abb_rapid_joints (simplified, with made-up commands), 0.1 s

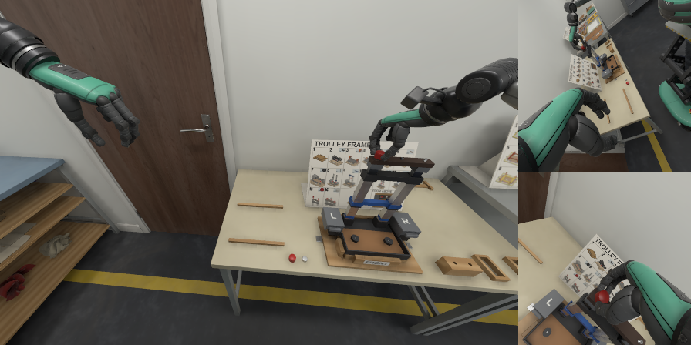R joints 93 67 -74 100 80 -70 21, 547 -286 1122, -1 1 -100, 97 24 -1, 17, tips 15 31 124, 24 62 125, 6 64 125, -10 40 61, -21 39 55. L joints 71 69 -31 93 117 -106 -47, 408 335 1211, 0 0 -100, -17 99 0, 38, tips 15 -20 125, 24 -73 125, 7 -74 126, -10 -40 66, -21 -39 60. Torso joints 307. Base. Head 5 35. Camera 117 8 1375, 78 7 -62, 9 -100 -1
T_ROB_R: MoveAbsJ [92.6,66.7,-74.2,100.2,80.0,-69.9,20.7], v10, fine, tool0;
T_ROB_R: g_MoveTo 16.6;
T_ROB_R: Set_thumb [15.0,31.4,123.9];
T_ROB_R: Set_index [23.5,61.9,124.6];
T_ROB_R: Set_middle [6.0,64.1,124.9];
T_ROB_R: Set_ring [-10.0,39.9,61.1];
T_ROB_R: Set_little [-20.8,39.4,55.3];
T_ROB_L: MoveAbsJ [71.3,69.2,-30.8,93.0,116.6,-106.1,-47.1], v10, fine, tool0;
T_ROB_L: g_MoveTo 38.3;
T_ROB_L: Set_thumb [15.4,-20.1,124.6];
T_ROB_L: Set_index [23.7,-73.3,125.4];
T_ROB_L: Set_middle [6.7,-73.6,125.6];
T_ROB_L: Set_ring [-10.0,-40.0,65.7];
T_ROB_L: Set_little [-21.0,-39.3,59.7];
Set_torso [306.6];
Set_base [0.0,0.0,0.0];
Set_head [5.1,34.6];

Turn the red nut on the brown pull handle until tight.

T_ROB_R: MoveAbsJ [97.1,62.5,-79.1,104.4,64.1,-82.9,57.8], v200, fine, tool0;
T_ROB_R: g_MoveTo 2.4;
T_ROB_R: Set_thumb [15.0,34.4,123.4];
T_ROB_R: Set_index [23.0,61.4,124.6];
T_ROB_R: Set_middle [6.6,62.6,124.3];
T_ROB_R: Set_ring [-10.0,39.9,61.6];
T_ROB_R: Set_little [-20.5,39.4,54.6];
T_ROB_L: MoveAbsJ [71.6,69.1,-30.8,92.9,116.5,-106.4,-46.9], v20, fine, tool0;
T_ROB_L: Set_thumb [15.5,-19.5,124.6];
T_ROB_L: Set_ring [-10.1,-40.3,65.0];
T_ROB_L: Set_little [-20.8,-39.3,59.8];
Set_torso [304.7];
Set_base [-0.1,-0.1,0.0];
